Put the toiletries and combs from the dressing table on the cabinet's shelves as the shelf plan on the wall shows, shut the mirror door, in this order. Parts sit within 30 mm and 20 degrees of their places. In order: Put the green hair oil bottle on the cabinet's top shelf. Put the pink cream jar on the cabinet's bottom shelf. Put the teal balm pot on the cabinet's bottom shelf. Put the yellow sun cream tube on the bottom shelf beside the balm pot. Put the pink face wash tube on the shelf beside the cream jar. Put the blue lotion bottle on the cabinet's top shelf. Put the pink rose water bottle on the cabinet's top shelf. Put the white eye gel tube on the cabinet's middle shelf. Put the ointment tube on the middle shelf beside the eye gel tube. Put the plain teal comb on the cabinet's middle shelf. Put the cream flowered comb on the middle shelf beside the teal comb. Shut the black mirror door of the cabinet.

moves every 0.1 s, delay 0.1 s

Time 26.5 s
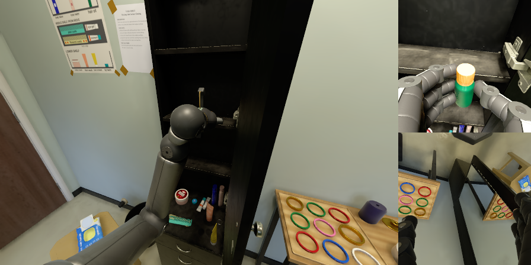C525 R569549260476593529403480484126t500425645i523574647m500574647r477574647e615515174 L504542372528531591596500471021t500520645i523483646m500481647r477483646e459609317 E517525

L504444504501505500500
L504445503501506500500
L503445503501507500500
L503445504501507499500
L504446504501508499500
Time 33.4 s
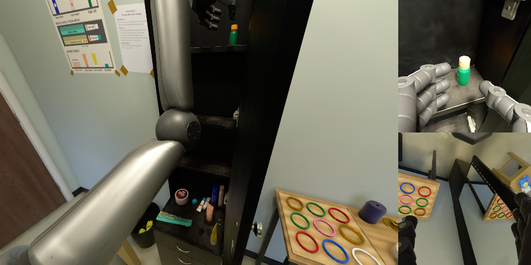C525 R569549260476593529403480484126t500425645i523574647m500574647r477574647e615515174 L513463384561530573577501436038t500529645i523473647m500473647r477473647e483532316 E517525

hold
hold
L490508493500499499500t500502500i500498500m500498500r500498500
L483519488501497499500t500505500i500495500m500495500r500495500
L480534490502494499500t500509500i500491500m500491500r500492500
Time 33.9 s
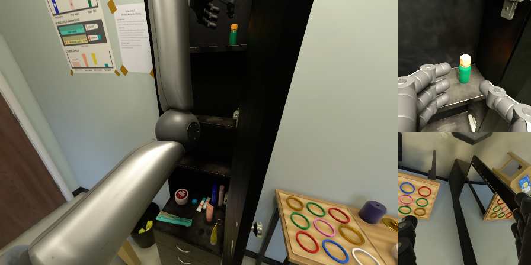C525 R569549260476593529403480484126t500425645i523574647m500574647r477574647e615515174 L511463382560529574577501437039t500529645i523473647m500473647r477472647e483533317 E517525

L482545494502492499500t500511500i500489500m500489500r500489500
L483551498501491499500t500512500i500488500m500488500r500488500
L484553500501491498500t500513500i500488500m500488500r500488500
L486553501502491498500t500513500i500488500m500488500r500488500e492560504
L486554502501490498500t500513500i500488500m500488500r500488500
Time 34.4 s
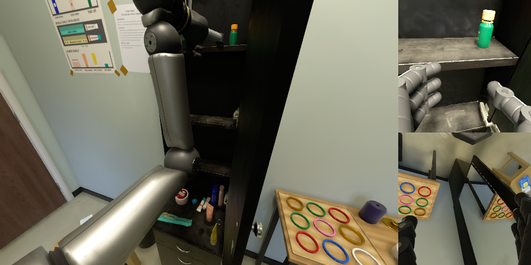C525 R569549260476593529403480484126t500425645i523574647m500574647r477574647e615515174 L502487380550525583586501449066t500542645i523458647m500458647r477458647e483561322 E517525

L486553502501490498500t500513500i500488500m500488500r500488500
L486553503501490498500t500513500i500488500m500488500r500488500
L486554503500490498500
L486553502499490498500i500495499
L486553502499491498500m500498499
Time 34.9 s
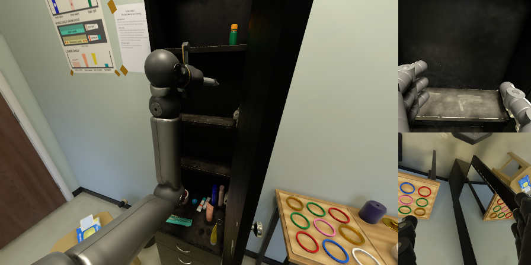C525 R569549260476593529403480484126t500425645i523574647m500574647r477574647e615515174 L495517381533521592594498466100t500559645i523441647m500441647r477441647e469593322 E517525

L487553502499491498500e451540489
L487552503498492498500e449533488
L487552503497492498500e447526487
L486553503496493499500e448520485
L486552502495494499500e452515484
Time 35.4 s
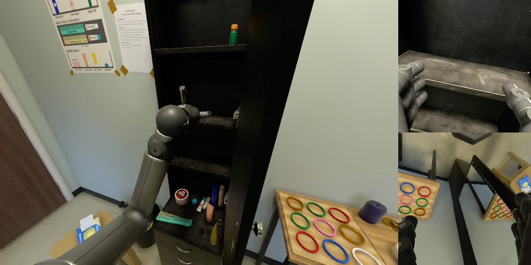C525 R569549260476593529403480484126t500425645i523574647m500574647r477574647e615515174 L488546383518523596598494483105t500562645i523439646m500439646r477440647e440613317 E517525

L487553502495495499500e456512483
L487552503494495500500e461510482
L487552503493496500500e467508482
L487553503493496500500e470507481
L487552502493497501500
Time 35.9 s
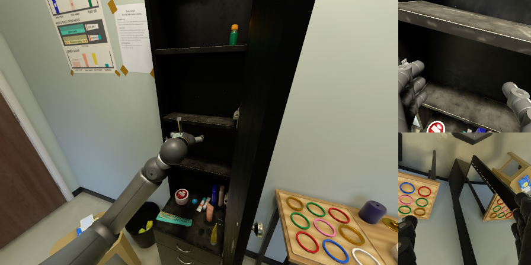C525 R569549260476593529403480484126t500425645i523574647m500574647r477574647e616515174 L481575385509532594600492493105t500562645i523439646m500439646r477440647e416619308 E517525

L487551502493498501500
L487552503493498502500
L487552503493498502500
L488552503492498502500
L487553503493499501500
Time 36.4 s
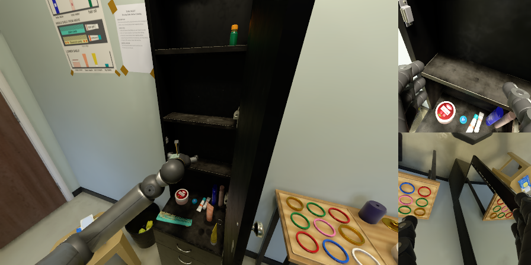C525 R569549260476593529403480484126t500425645i523574647m500574647r477574647e616515174 L474604387503544590600495499105t500562645i523439646m500439646r477440647e403622298 E517525

L487552502494499502500
L487552502494499502500
L487552503494499502500
L487554503495499502500
L488552503497500501500
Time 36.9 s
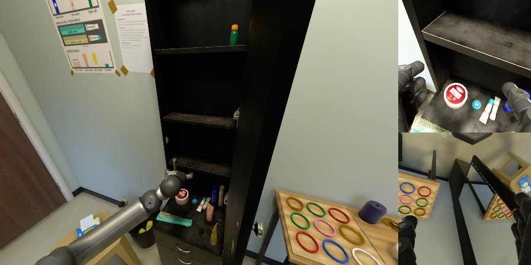C525 R569549260476593529403480484126t500425645i523574647m500574647r477574647e616515174 L468634388500555584600498502105t500562645i523439646m500439646r477440647e396624290 E517525

L489553504498500501500
L491552506
L493552509
L497550512e511507502
L502544514e517508506
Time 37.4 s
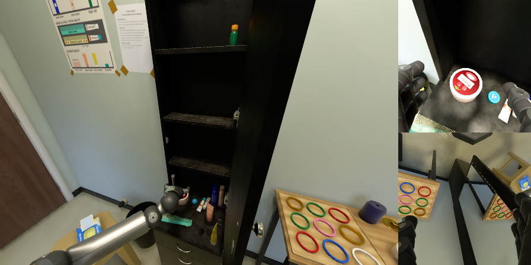C525 R569549260476593529403480484126t500425645i523574647m500574647r477574647e616515174 L462663392498558582600500502105t500562645i523439646m500439646r477440647e394624287 E517525

L506535517e521509508
L509526516e522508508
L507514510
hold
hold
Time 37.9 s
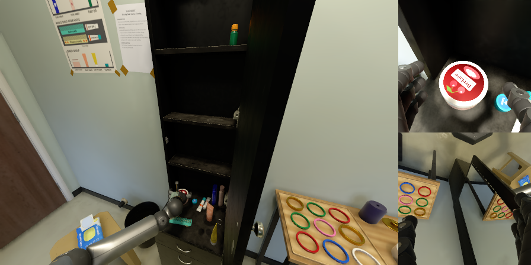C525 R569549260476593529403480484126t500425645i523574647m500574647r477574647e615515174 L465680400498558582600500502105t500562645i523439646m500439646r477440647e404628291 E517525

hold
L499499500
hold
L499506502
L499517506
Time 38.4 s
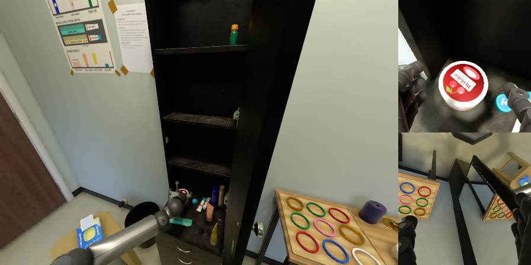C525 R569549260476593529403480484126t500425645i523574647m500574647r477574647e616515174 L465680400498558582600500502105t500562645i523439646m500439646r477440647e404628291 E517525

L499525509
L500526509
L500523508
L500518507e512501506
L500511504
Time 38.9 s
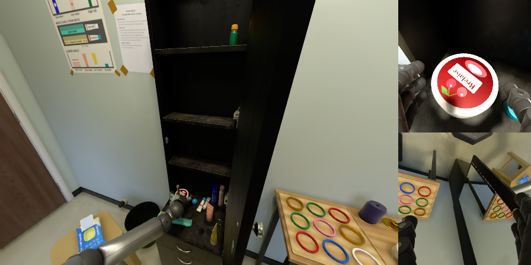C525 R569549260476593529403480484126t500425645i523574647m500574647r477574647e615515174 L464692405498558582600500502105t500562645i523439646m500439646r477440647e411630292 E517525

L499505502
L500501499499500500500
L499499499
hold
hold
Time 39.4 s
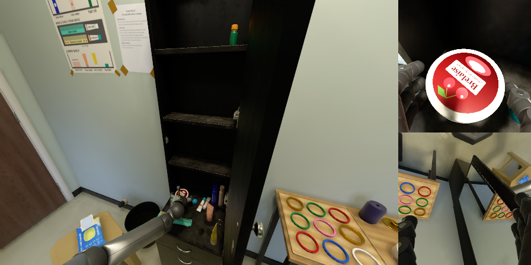C525 R569549260476593529403480484126t500425645i523574647m500574647r477574647e616515174 L464696406498558581600500502105t500562645i523439646m500439646r477440647e413630293 E517525

hold
hold
L501499499
hold
L501499500
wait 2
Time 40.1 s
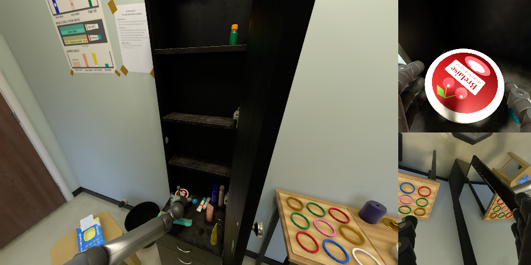C525 R569549260476593529403480484126t500425645i523574647m500574647r477574647e616515174 L465696406498558581600500502105t500562645i523439646m500439646r477440647e413630293 E517525

Lt500497499i500502500m500503500r500501499
Lt500494499i500506500m500506500r500504499
Lt500491500i500509500m500509500r500507500
Lt500490500i500511500m500511500r500509500
Li500511500m500511500r500511500
Lt500494500i500511500m500506500r500512500
Lt500495500i500506500m500500501r500505500
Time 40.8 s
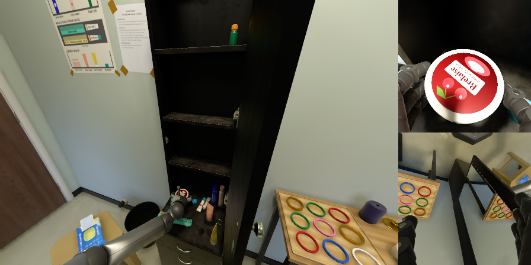C525 R569549260476593529403480484126t500425645i523574647m500574647r477574647e616515174 L465696406498558581600500502083t500552645i523450646m500451646r477449646e413630293 E517525

Lt500507500i500499500m500499500r500505500
Lt500497500i500504500m500505500r500503500
Lt500488500i500508500m500510500r500507500
Lt500478500i500512500m500512500r500508500
Li500510500r500508500
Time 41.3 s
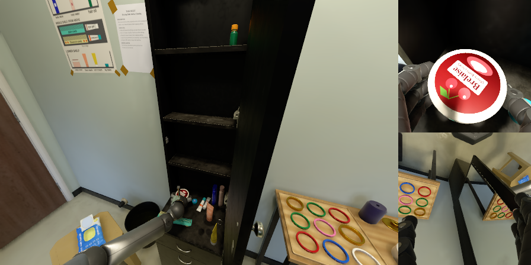C525 R569549260476593529403480484126t500425645i523574647m500574647r477574647e616515174 L465696406498558581600500502081t500553645i523454646m500454646r477455646e413630293 E517525

Lt500478498i500514499m500514499r500512499
hold
Lt500479498
L499497499
L499487496
L499476490
L499474476
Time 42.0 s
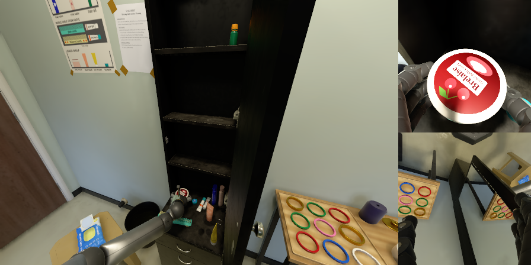C525 R569549260476593529403480484126t500425645i523574647m500574647r477574647e615515174 L465692405498558581600500502079t500551645i523454646m500454647r477456646e412630293 E517525

L498475463e472495486
L500469464e473492490
L502458473e477490495
L503451483e483489500
L503448490e488490503
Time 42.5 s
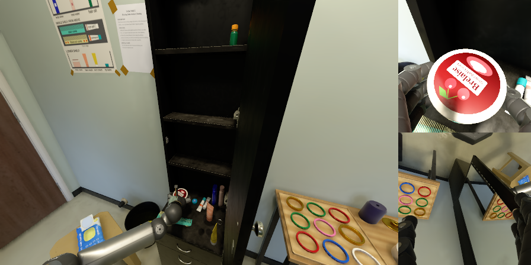C525 R569549260476593529403480484126t500425645i523574647m500574647r477574647e616515174 L465675389498558581600500502079t500551645i523454646m500454647r477456646e399627287 E517525

L504446495e493493504
L504446497e498496504
L504446498
L504446498501498500500
L504446498501497500500
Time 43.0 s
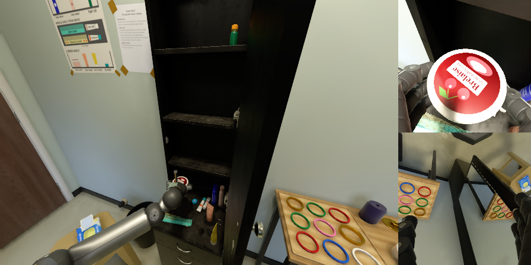C525 R569549260476593529403480484126t500425645i523574647m500574647r477574647e616515174 L467647387498558581600500503079t500551645i523454646m500454647r477456646e395624288 E517525

L505446500500496500500
L505447501500494500500
L504448505500491500500
L502450512500487500500
L502457520500484500500e525473541
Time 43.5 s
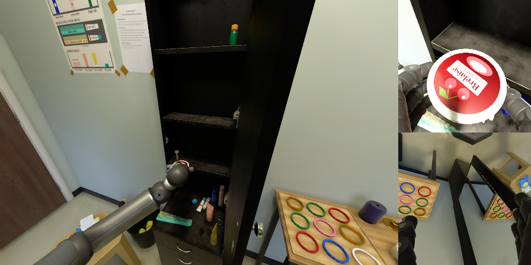C525 R569549260477593529403480484126t500425645i523574647m500574647r477574647e616515174 L469619389488558580599500515079t500551645i523454646m500454647r477456646e404621299 E517525

L499470530501483500500
L497484537500483500500
L494497541500483500500
L494505540501484500500
L494511535501488499500
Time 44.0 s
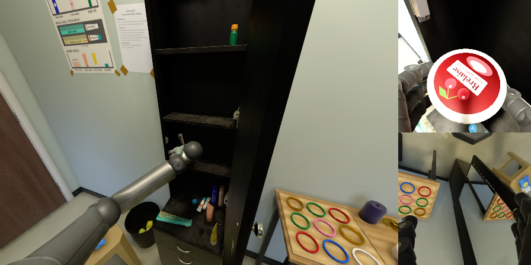C525 R569549260477593529403480484126t500425645i523574647m500574647r477574647e615515174 L467609407462558572589500546079t500551645i523454646m500454647r477456646e417607318 E517525

L495513528500492499500
L496515518500496500500
L498515508
L499510502
hold
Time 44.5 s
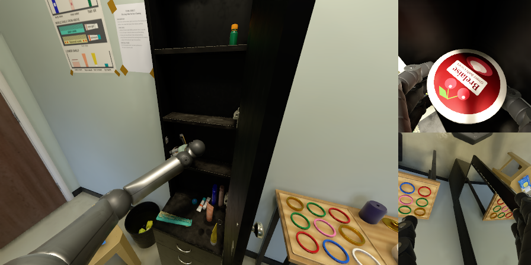C525 R569549260476593529403480484126t500425645i523574647m500574647r477574647e615515174 L465616418455558568583500555079t500551645i523454646m500454647r477456646e424602322 E517525

hold
hold
L499499498
L498500497
L498501496
L499502497
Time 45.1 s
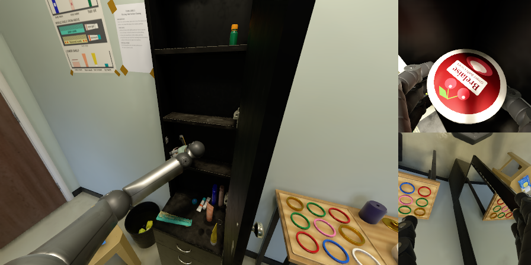C525 R569549260476593529403480484126t500425645i523574647m500574647r477574647e615515174 L465617418455558568584500555079t500551645i523454646m500454647r477456646e424603322 E517525

L499503498
L499504499
L499504499
L500504499
L499498499
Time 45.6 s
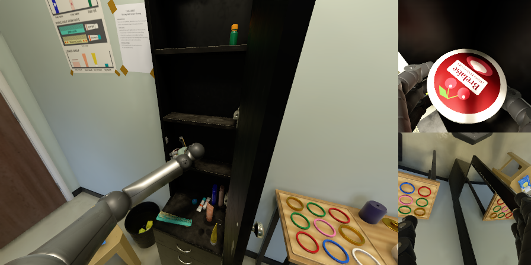C525 R569549260476593529403480484126t500425645i523574647m500574647r477574647e615515174 L465619417455557568584500555079t500551645i523454646m500454646r477456646e423604321 E517525

L499498499
hold
hold
hold
hold
Lt500485500i500510500m500510500r500508500
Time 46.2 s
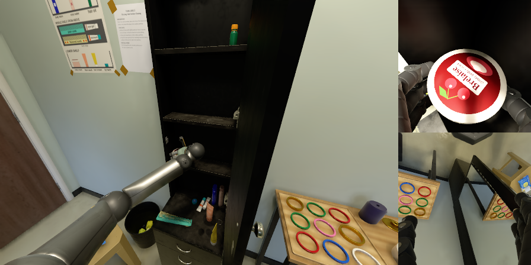C525 R569549260476593529403480484126t500425645i523574647m500574647r477574647e615515174 L465619417455558568584500555079t500551645i523454646m500454646r477456646e424603321 E517525

L500499499t500496500i500503500m500503500r500502500
Lt500501500i500499500m500499500r500499500
hold
L499499499i500499500m500499500r500499500
Lt500501500i500499500m500499500r500499500
Lt500503500i500496500m500496500r500496500
Lt500506500i500492500m500493500r500491500
Lt500509500i500491500m500491500r500489500
